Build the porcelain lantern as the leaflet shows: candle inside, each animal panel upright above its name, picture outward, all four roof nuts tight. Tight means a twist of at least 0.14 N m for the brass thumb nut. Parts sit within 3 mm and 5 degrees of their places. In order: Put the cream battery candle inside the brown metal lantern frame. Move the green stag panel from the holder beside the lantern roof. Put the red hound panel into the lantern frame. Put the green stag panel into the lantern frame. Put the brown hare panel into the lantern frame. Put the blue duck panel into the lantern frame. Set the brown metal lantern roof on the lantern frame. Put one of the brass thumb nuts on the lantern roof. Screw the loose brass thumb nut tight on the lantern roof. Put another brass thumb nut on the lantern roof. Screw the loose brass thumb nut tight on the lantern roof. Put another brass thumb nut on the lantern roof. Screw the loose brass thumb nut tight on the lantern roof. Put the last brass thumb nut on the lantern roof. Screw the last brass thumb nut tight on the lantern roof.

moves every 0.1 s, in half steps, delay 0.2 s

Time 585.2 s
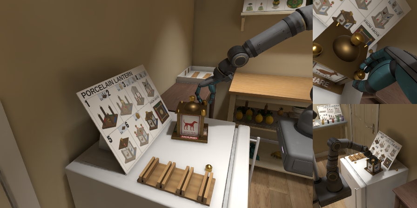C524 R549580440501600500409501541028t513519604i518559605m503560605e640496411

R498500503500416500500
R497498500499406502500e485510556
R497498500499394502500
R497498500499382502500
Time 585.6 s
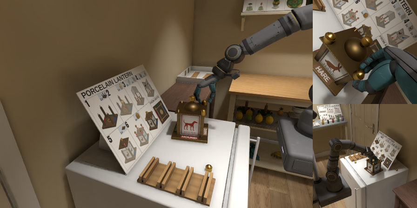C524 R549580440502600500400502496028t513519604i518559605m503560605e638497416

R499498502499372502500
R500500503499370502500
R500500503499370502500
R500502503500370500500
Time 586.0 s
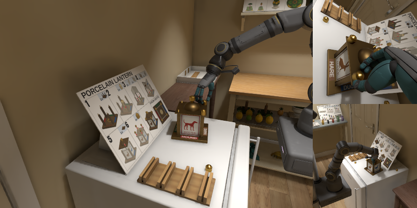C524 R548580440501600501420501439028t513519604i518559605m503560605e634501427

R500504503501370498500
R500506503501370498500
R500506500501370498500
R500504500501374498500
